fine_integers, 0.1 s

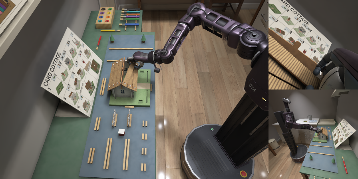R 494 -452 135, 49 -29 -82, 65 -50 57, 12, tips 14 22 90, 15 56 91, 5 38 54, -8 35 49, -18 35 44. Base. Camera 709 240 877, -18 -58 -80, -93 36 -5
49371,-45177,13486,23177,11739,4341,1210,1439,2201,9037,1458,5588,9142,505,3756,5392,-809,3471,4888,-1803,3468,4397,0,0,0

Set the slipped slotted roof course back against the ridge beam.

50060,-45565,14042,22515,12480,4167,0,1479,2466,8870,1531,5111,8965,507,3764,5394,-814,3481,4882,-1778,3472,4383,3,6,-2
